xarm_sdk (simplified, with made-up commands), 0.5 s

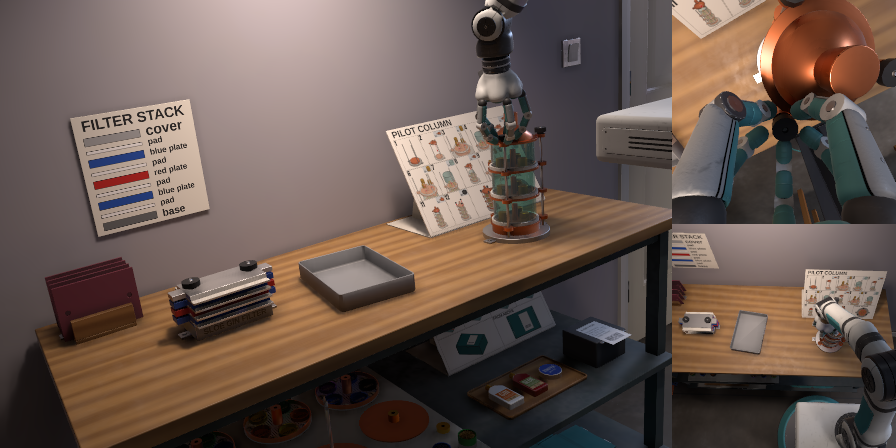R 512 77 258, 10 -17 -98, -98 -18 -7, 34, tips 0 -25 146, 23 -8 146, 15 20 146, -15 20 146, -24 -8 146. Base. Camera -537 1117 515, 84 -46 -28, -51 -85 -12
arm.set_servo_cartesian([512.0, 77.4, 257.9, -176.2, -10.5, -80.1])
arm.set_gripper_position(184)
arm.move_thumb(0.0, -25.1, 146.4)
arm.move_index(23.4, -7.5, 146.0)
arm.move_middle(14.8, 20.5, 146.3)
arm.move_ring(-14.8, 20.2, 146.3)
arm.move_little(-23.6, -7.8, 146.5)
base.move(0.0, 0.0, 0.0)

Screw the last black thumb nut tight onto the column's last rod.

arm.set_servo_cartesian([512.1, 77.4, 258.2, -175.7, -8.5, -87.5])
arm.set_gripper_position(114)
arm.move_thumb(0.0, -18.7, 146.4)
arm.move_index(18.4, -6.2, 146.1)
arm.move_middle(11.1, 15.4, 146.4)
arm.move_ring(-11.0, 15.6, 146.4)
arm.move_little(-17.6, -5.6, 146.6)
base.move(0.0, 0.1, 0.0)
